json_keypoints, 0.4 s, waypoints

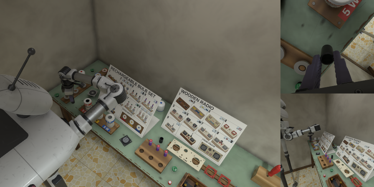R 531 302 91, 0 0 -100, -66 -75 0, 22. Base. Camera 35 -566 1199, 56 37 -74, 62 -78 7
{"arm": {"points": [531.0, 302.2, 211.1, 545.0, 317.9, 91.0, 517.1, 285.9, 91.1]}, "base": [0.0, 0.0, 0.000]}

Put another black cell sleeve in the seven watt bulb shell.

{"arm": {"points": [545.4, 242.2, 291.2, 551.9, 248.3, 171.1, 537.8, 234.2, 171.3]}}
